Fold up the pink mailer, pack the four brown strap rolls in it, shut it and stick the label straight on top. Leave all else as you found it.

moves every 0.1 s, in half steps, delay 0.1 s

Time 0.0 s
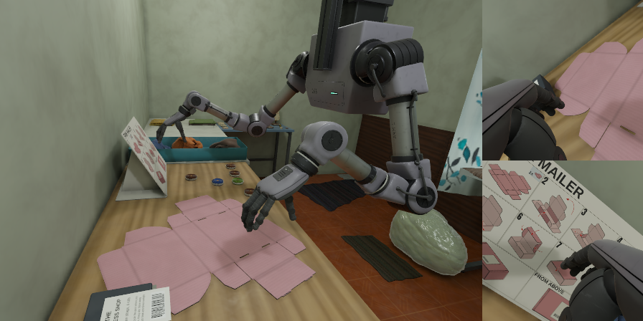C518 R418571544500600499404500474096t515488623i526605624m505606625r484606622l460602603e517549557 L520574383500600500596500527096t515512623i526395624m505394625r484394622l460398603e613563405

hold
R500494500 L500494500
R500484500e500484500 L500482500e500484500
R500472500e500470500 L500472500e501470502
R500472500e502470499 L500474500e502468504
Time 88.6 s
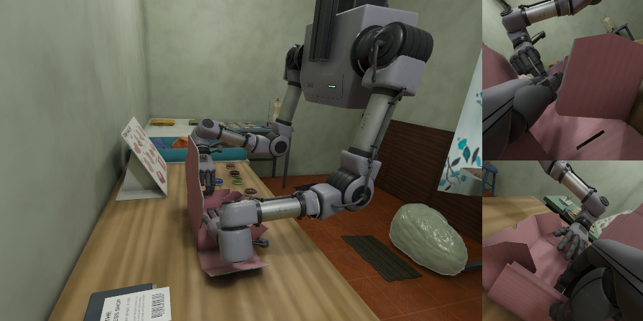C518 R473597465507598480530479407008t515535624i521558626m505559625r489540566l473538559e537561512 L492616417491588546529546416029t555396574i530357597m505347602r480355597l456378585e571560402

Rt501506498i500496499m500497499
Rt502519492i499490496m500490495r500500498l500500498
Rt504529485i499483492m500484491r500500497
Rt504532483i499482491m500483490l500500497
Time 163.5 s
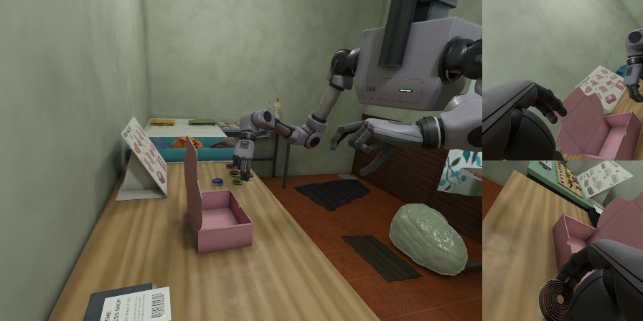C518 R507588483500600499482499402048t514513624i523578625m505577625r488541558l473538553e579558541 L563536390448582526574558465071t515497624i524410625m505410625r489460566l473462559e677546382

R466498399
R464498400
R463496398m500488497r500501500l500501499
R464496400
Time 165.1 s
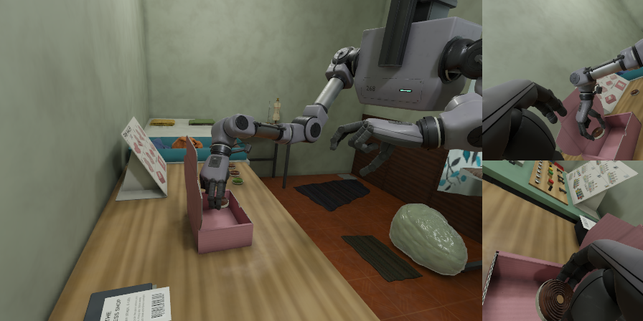C518 R486586425500600500482500402048t515513624i523578625m505576625r488543556l472540551e559538484 L563536390449582526574558465071t515497624i524410625m505410625r489460566l473462559e677546382

hold
hold
hold
R500544500
R499586503500502500500
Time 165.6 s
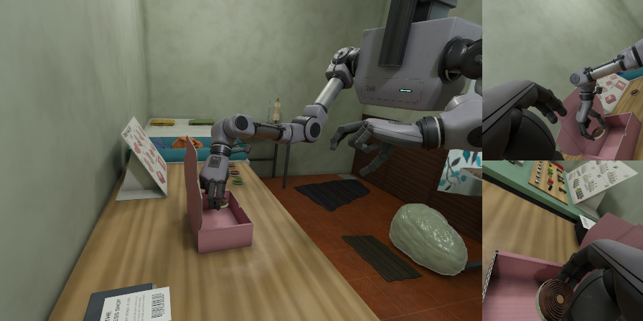C518 R486587425500600500482500402048t515513624i523578625m505576625r488543556l472540551e559538485 L563536390449582526574558465071t515497624i524410625m505410625r489460566l473462559e677546382

R500602504
R500590500
R499566498
R500542500t501522497l500501500
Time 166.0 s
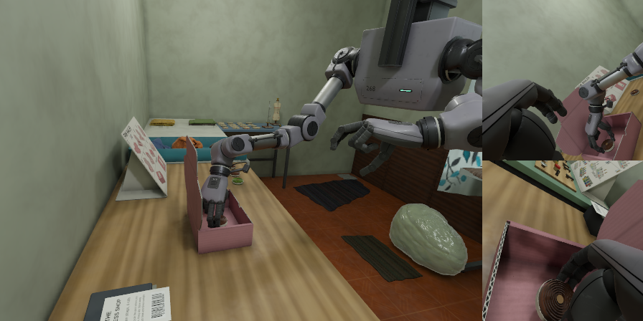C518 R485606426501600500481501402048t515513624i523578625m505576625r488543556l472540551e556536485 L563536390449582526574558465071t515497624i524410625m505410625r489460566l473462559e677546382

R499520503
R500508500
hold
hold
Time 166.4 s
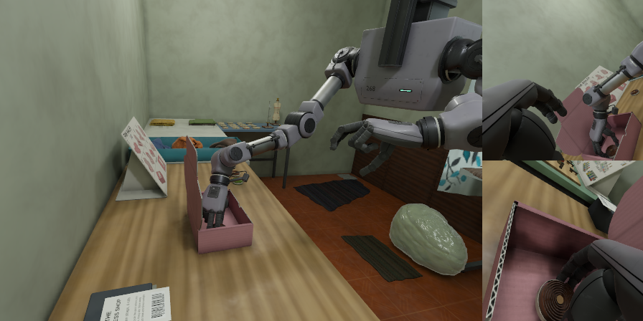C518 R485611426500600500481500402048t515513624i523577625m505576625r488543556l472540551e553534484 L563536390449582526574558465071t515497624i524410625m505410625r489460566l473462559e677546382

hold
hold
hold
R502500499
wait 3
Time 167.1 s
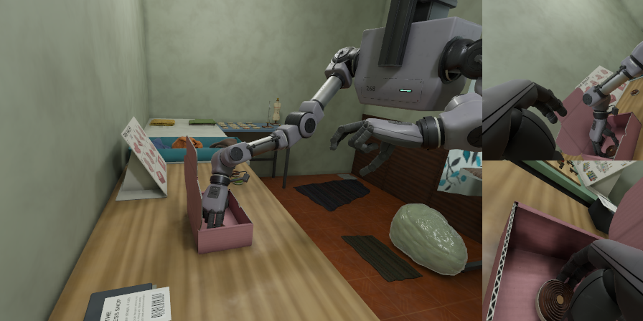C518 R486611426500600500481500402049t514513624i523577625m505576625r488543556l472541551e554534484 L563536390449582526574558465071t515497624i524410625m505410625r489460566l473462559e677546382

Rt501517498i499491499m500491498
Rt500506500i500497500m500497500
R500498500t500499500i500501500m500501500
hold
Ri500501500m500501500
Rt500499500i500501500m500501500
Rt500498500i500503500m500503500
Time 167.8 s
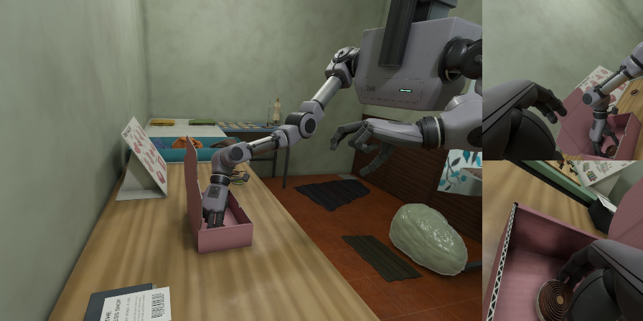C518 R486611426500600500481500402052t514511624i523579625m505578625r488543556l472541551e554534484 L563536390449582526574558465071t515497624i524410625m505410625r489460566l473462559e677546382

Rt500494500i501507500m500509500r500499503l500499502
Rt501492500i501509500m500511500r500499505l501498505
Rt501494500i501508500m500509500r500499505l501497505
Rr500499505l500498506
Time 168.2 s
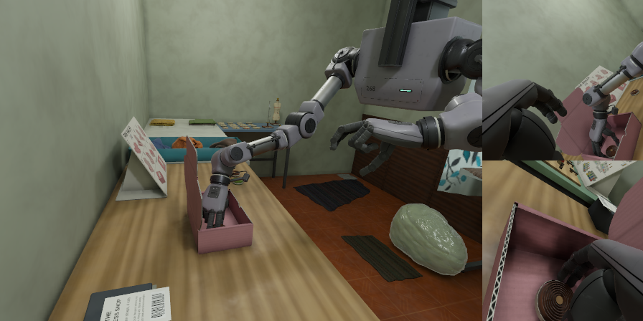C518 R486611426500600500481500402065t514506624i524585625m505586626r488542558l472539553e554534484 L563536390449582526574558465071t515497624i524410625m505410625r489460566l473462559e677546382

Rr500499505
Rr500498504l500500503
Rt500501500
R500492500t500501500
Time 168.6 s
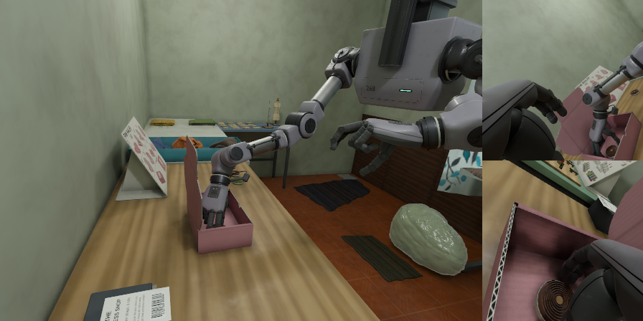C518 R486611426500600500481500402072t515503624i524590625m505590625r489540565l473537559e554534484 L563536390449582526574558465071t515497624i524410625m505410625r489460566l473462559e677546382

R499454498r500500501
R500414500
R499394507500502500500
R496396520500506500500
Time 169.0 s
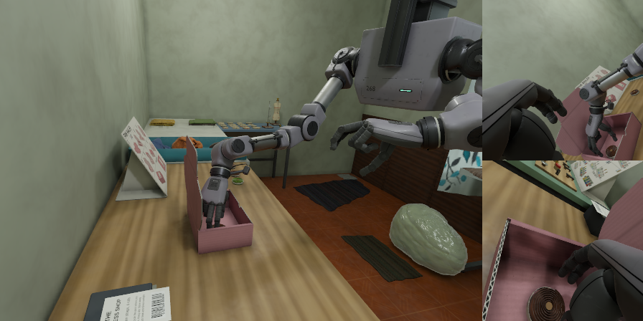C518 R486602425500600500481500402071t515503624i524590625m505590625r489540566l473538559e557537485 L563536390449582526574558465071t515497624i524410625m505410625r489460566l473462559e677546382

R491426551500518500500
R484454585502528499500
R483482605501534497500
R480494609499536498500
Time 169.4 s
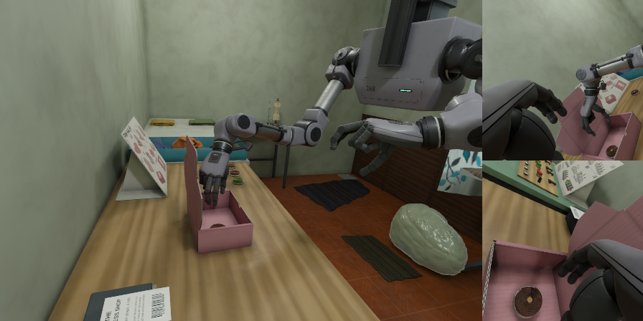C518 R484585436499600500470500405071t515503624i524590625m505590625r489540566l473538559e562544491 L563536390449582526574558465071t515497624i524410625m505410625r489460566l473462559e677546381

R479500611500538500500
R479500611500538500500
R478500609500538500500
R479500611502538499500
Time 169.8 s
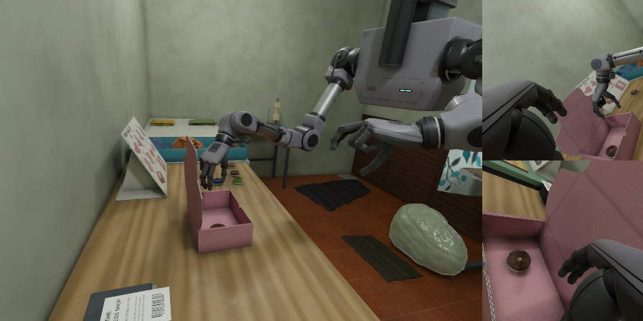C518 R479584459500600500445500416071t515503624i524590625m505590625r489540566l473538559e565551507 L563536390449582526574558465071t515497624i524410625m505410625r489460566l473462559e677546381

R478502608502538499500
R472504606500538500500
R465508605500536500500
R460512603500536500500
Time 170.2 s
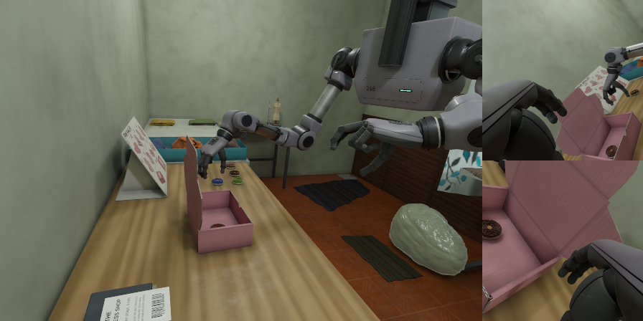C518 R474584482500600500424500435071t515503624i524590625m505590625r489540566l473538559e566554525 L563536390449582526574558465071t515497624i524410625m505410625r489460566l473462559e677546381

R452516600501538502500
R448520597501538502500
R447522593500536500500
R445522594502538499500
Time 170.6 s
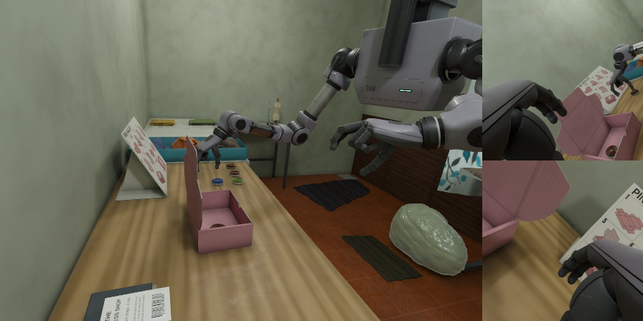C518 R465588503500600500409500458071t515503624i524590625m505590625r489540566l473538559e562552538 L563536390448582526574558465071t515497624i524410625m505410625r489460566l473462559e677546381

R446520592503538501500
R447522593501538502500
R447522593501536502500
R450520587501534502500
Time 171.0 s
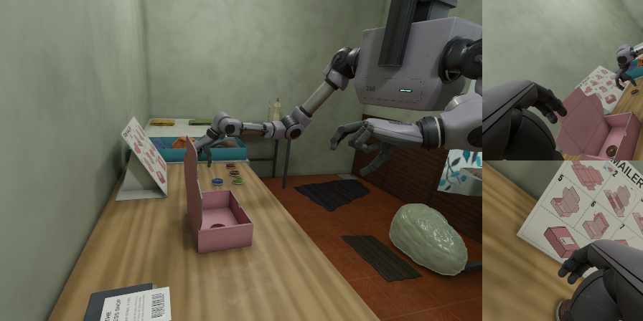C518 R453592523500600500401500485071t515503624i524590625m505590625r489540566l473538559e556547544 L563536390448582526574558465071t515497624i524410625m505410625r489460566l473462559e677546382

R468512555501522502500
hold
hold
R501502497502500499500
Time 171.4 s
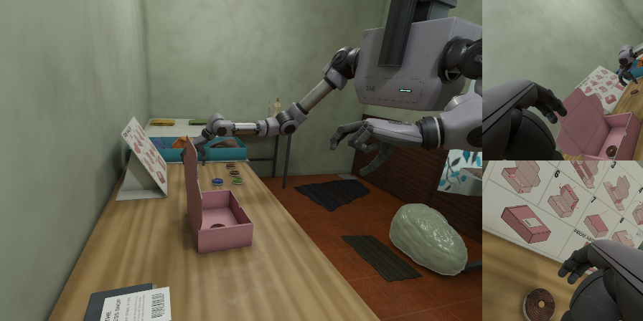C518 R446595536500600499400500501071t515503624i524590625m505590625r489540566l473538559e551543545 L563536390448582526574558465071t515497624i524410625m505410625r489460566l473462559e677546382

hold
hold
R490528498
R481552498
